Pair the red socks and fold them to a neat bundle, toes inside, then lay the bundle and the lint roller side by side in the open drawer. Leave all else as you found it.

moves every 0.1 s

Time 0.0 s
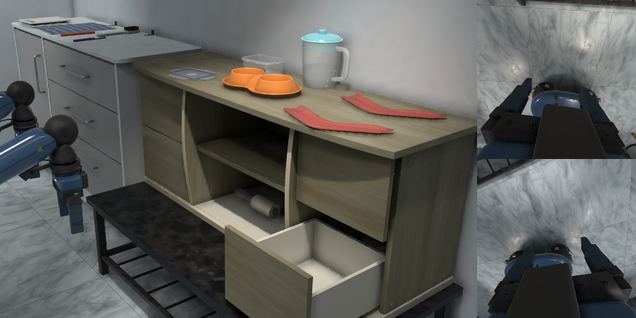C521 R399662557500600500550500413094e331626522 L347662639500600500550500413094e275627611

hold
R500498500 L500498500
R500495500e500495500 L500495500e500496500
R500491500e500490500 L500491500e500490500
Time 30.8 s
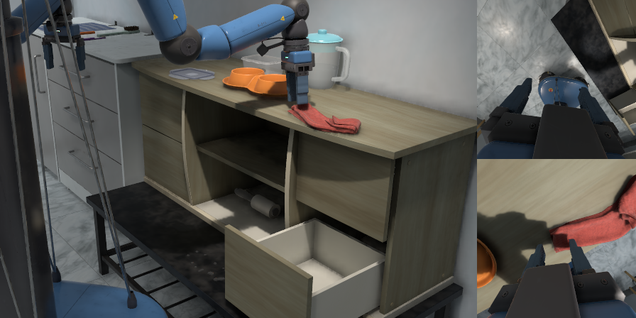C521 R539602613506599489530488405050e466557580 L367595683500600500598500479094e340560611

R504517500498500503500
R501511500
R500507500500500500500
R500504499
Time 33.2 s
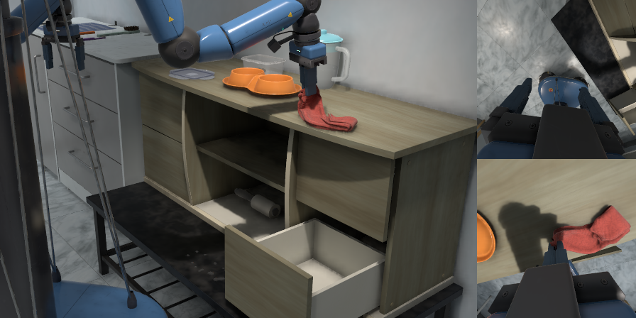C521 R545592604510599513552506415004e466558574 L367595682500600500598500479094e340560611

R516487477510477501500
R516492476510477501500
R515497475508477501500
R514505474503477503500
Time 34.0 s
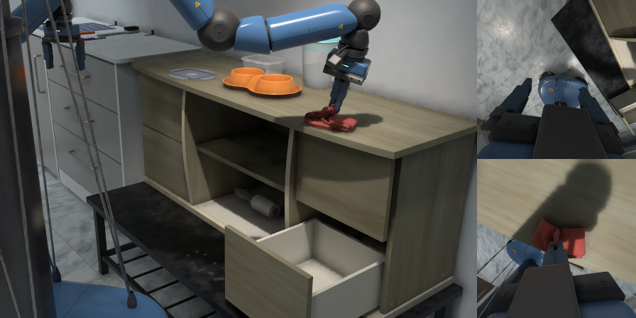C521 R558597582480596520591526467004e488547566 L367595683500600500598500479094e340560611

R512511487494489511500
R509506493494494509500
R505503497496497505500
R501501499498499502500
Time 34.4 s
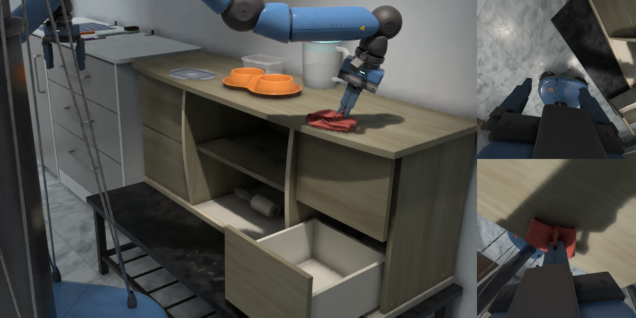C521 R562599579468594511590534472004e501536568 L367595683500600500598500479094e340560611

hold
hold
R500500500
hold
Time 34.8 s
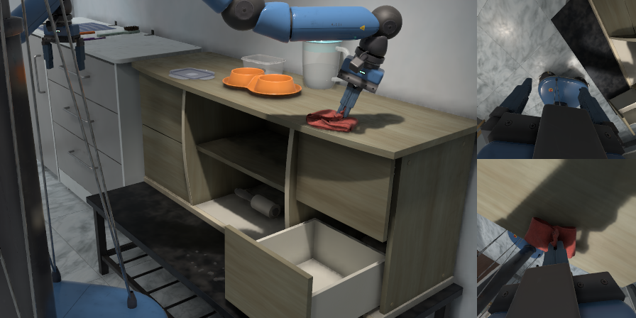C521 R562599579468594510590534472004e501536568 L367595682500600500598500479094e340560611

R500500500500500501510
R500500500500500501505
R502499499500499500519
R504498498
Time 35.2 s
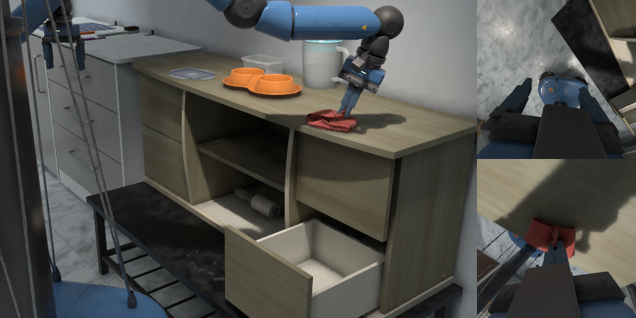C521 R563599579467594510590534472008e502535568 L367595683500600500598500479094e340560611

R507496497500500500524
R511493496
R513489496500500498531
R509486497499500493500
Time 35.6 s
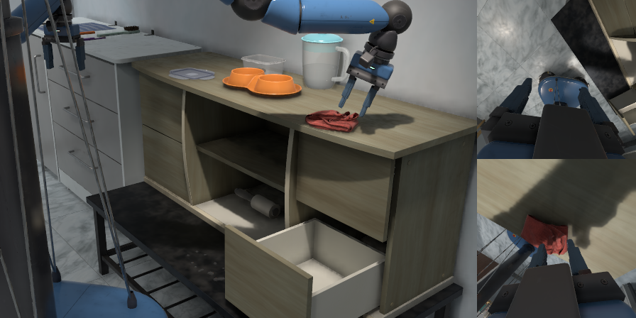C521 R567595578470595510591532472046e506530567 L367595683500600500598500479094e340560611

R505483498499500487500
R502482499499500485500
R501482500499497485511
R500483500499485484500
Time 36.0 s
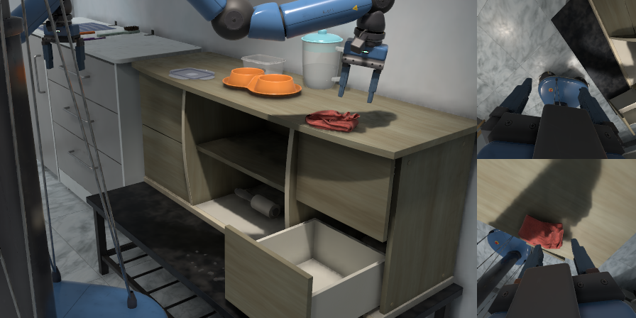C521 R568587577491599508597510476057e496541567 L367595682500600500598500479094e340560611

R500484500500473485508
R499486500499464488500
R499487500498460489509
R499489500497460490500
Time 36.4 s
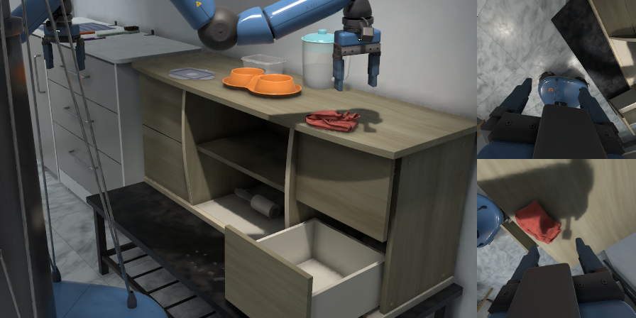C521 R568581577507600506595491531074e488547568 L367595683500600500598500479094e340560611

R498490500495459490509
R498490500494459490500
R499490499493460491508
R499490500492462491500
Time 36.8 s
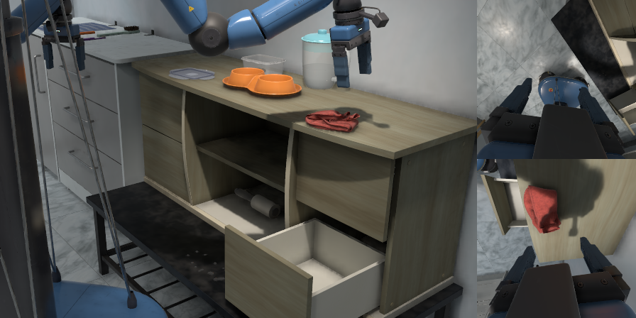C521 R567577577519598504557486581091e483550568 L367595683500600500598500479094e340560611

R499492500492467492500
R499494500494477495500
R499496500496486497500
hold
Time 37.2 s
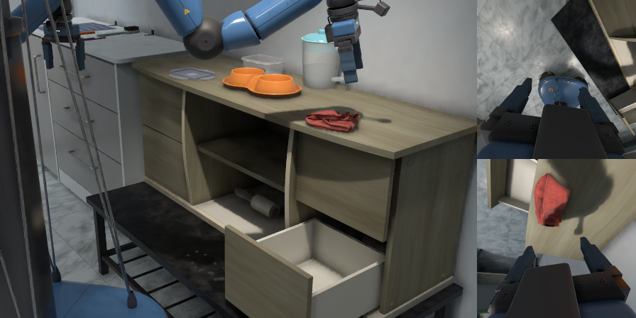C521 R567575577525597503529490595091e480552568 L367595683500600500598500479094e340560611

R500500500
R500500500500500500500
R500500500
R499502500
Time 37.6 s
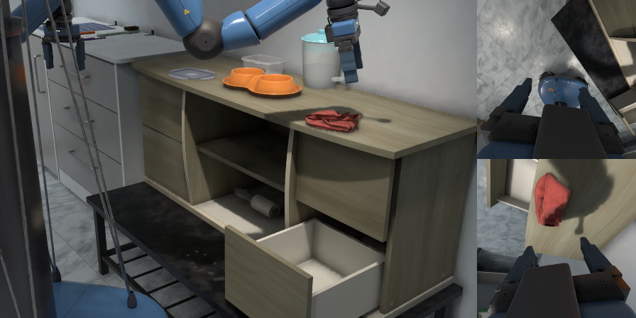C521 R567575577525597503528490595091e480552568 L367595683500600500598500479094e340560611

R496507502501503502500
R493513504501506505500
R489521506501509508500
R485527507501512510500
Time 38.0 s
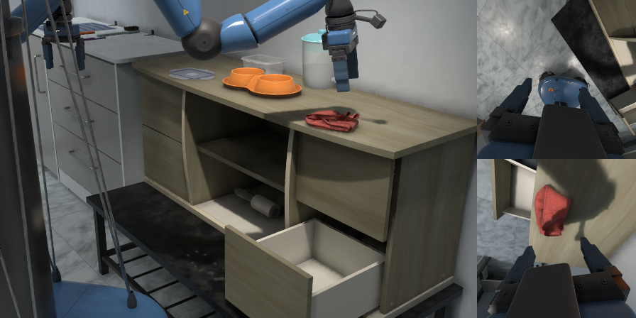C521 R563582579517599502539491591091e479553569 L367595682500600500598500479094e340560611

R484529507500513510500
R485528507500513510500
R486527507500512509500
R489526506500509507500
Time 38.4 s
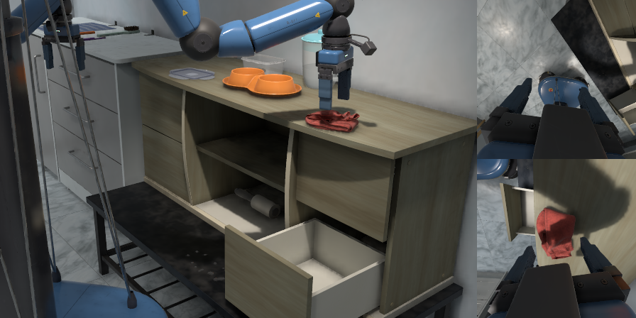C521 R557595582503600500557499582091e478553570 L367595683500600500598500479094e340560611

R494524503500505504500
R498522501
R500520500
R500516500
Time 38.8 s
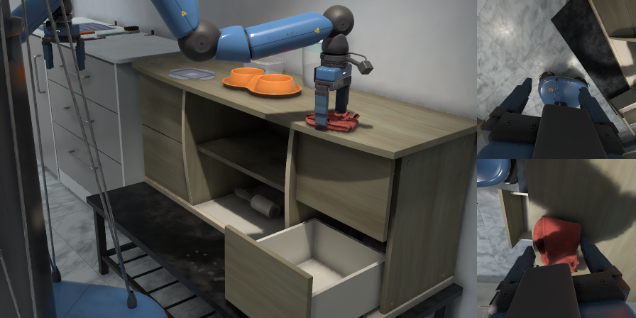C521 R556604583500600500559500581091e477554570 L367595683500600500598500479094e340560611

R500511500
R500507500
hold
hold
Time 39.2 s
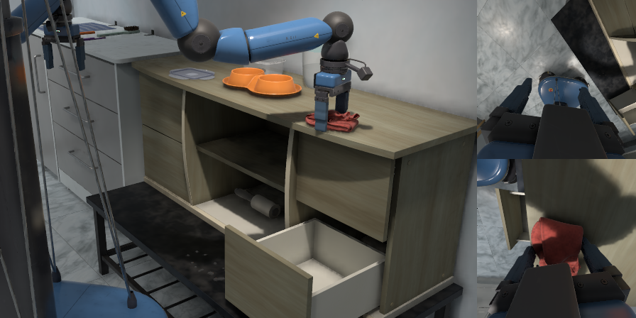C521 R556607583500600500559500581091e477554570 L367595683500600500598500479094e340560611

hold
hold
R499500500500500500460
R499500500500500500460
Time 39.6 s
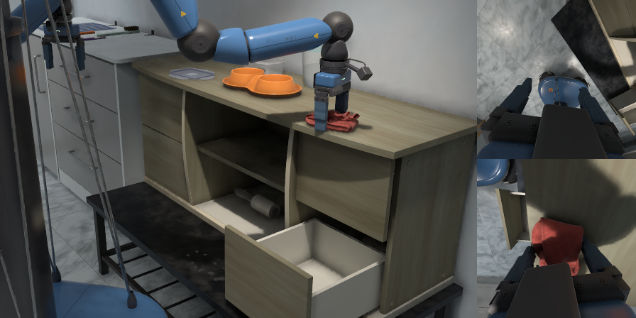C521 R556607583500600500559500581091e477554570 L367595683500600500598500479094e340560611

R500500500500500500460
hold
R500499500500500500490
R500499500500500500490
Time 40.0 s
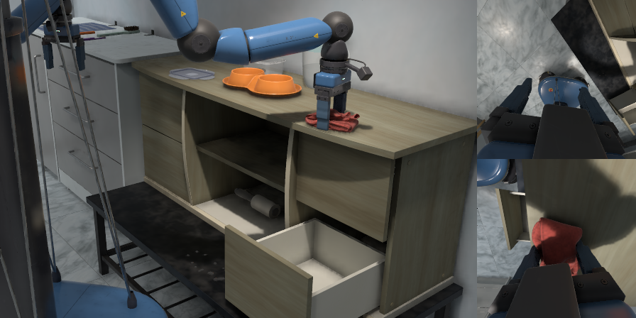C521 R556607583500600500559500581072e477554570 L367595683500600500598500479094e340560611

R500500500500500500490
R500500500500500500490
R500499500500500500490
R500499500500500500490
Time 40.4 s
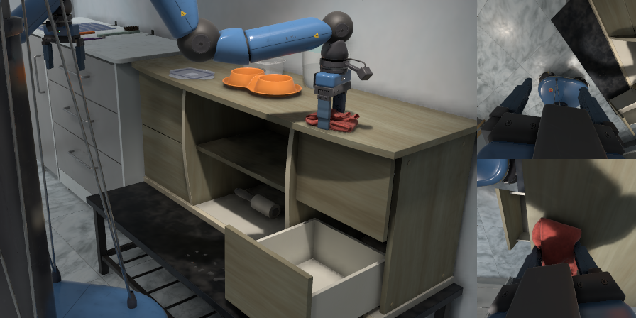C521 R556607583500600500559500581062e477554570 L367595683500600500598500479094e340560611

R500500499500500500490
R500500499500500500490
R500500500500500500490
R500500500500500500490
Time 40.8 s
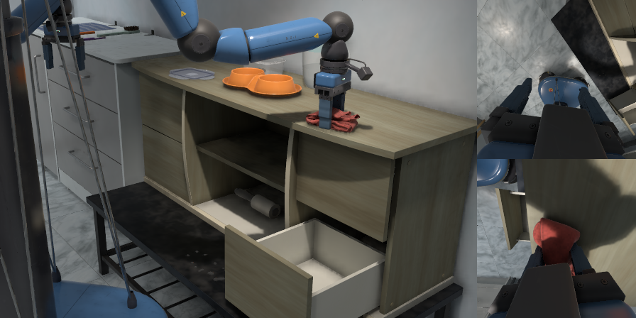C521 R556607583500600500559500581052e477554570 L367595683500600500598500479094e340560611

R499500500500500500490
R499499500500500500490
R500499500500500500490
R500500500500500500490
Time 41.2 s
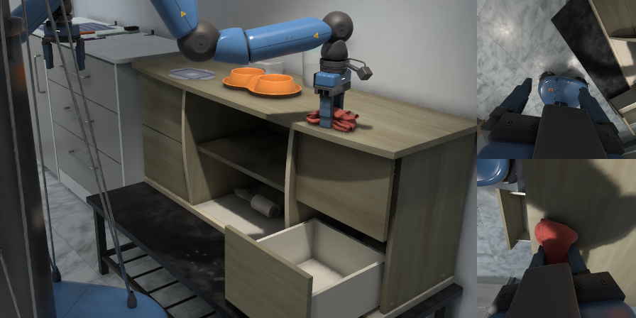C521 R556607583500600500559500581040e477554570 L367595683500600500598500479094e340560611

R500500500500500500490
R500500500500500500490
R500500500500500500490
R500500500500500500490
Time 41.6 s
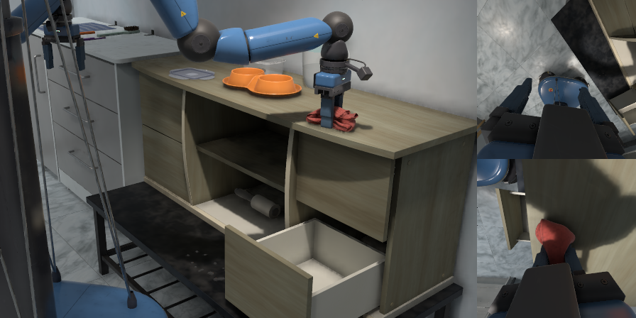C521 R556607583500600500559500581030e477554570 L367595683500600500598500479094e340560611

R500500500500500500490
R500499500500500500490
R500499500500500500490
R500500500500500500490
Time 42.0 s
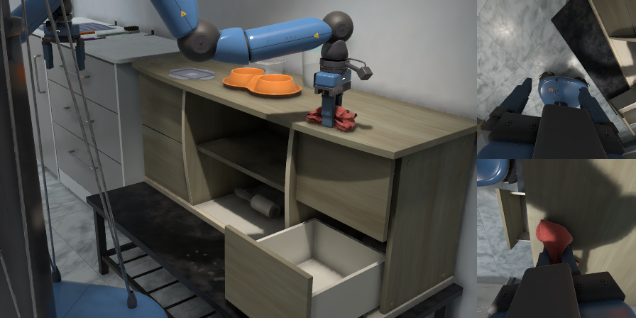C521 R556607583500600500559500581021e477554570 L367595683500600500598500479094e340560611

hold
hold
R500500500500500500496
hold
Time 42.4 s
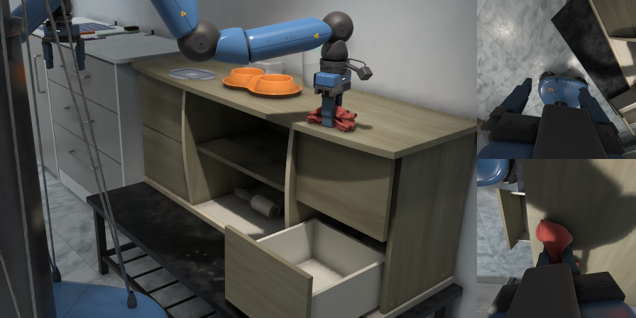C521 R556607583500600500559500581020e477554570 L367595683500600500598500479094e340560611

hold
hold
R499497499
R497487497500500499500
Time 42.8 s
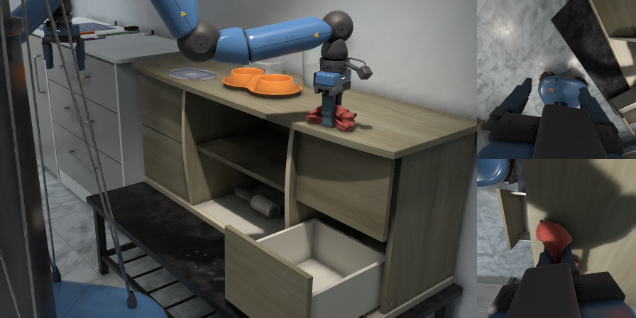C521 R556606583500600500559500581019e477554570 L367595683500600500598500479094e340560611

R494478492501500497500
R489473484501502496500
R483474476500505495500
R476485468500510495500
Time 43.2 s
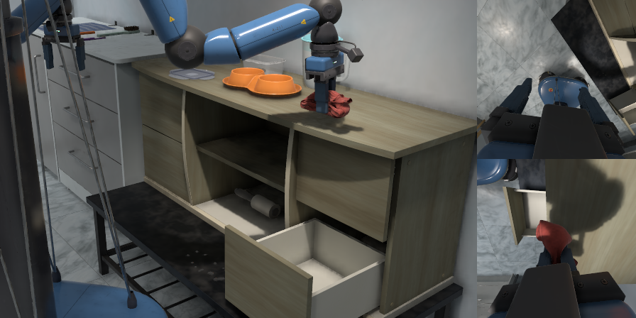C521 R550595575508600500563495577018e470557567 L367595683500600500598500479094e340560611

R472498462500513495500
R473506462500514495500
R477513467501513497500
R483522475501508501500
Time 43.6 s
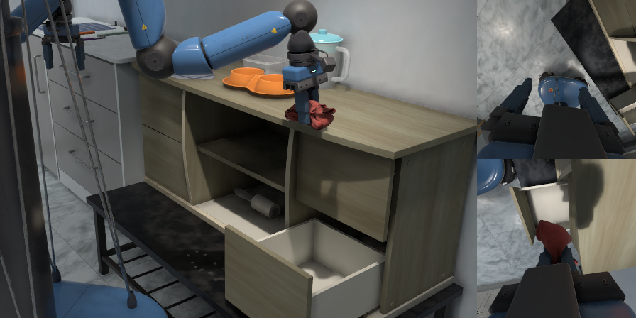C521 R539599559513599500576490564018e455562563 L367595682500600500598500479094e340560611

R489531484500504505500
R496539494500502508500
R501540500500501508500
R503530502500500506500
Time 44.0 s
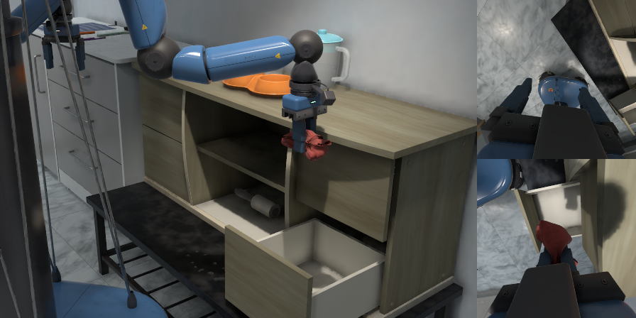C521 R537615557502600500579499562018e456562562 L367595683500600500598500479094e340560611

R502518501500500504500
R500507501
hold
hold
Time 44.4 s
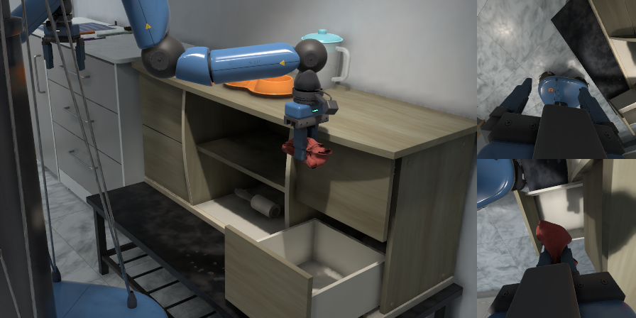C521 R538619557500600500579500562018e458561562 L367595682500600500598500479094e340560611

hold
hold
hold
hold
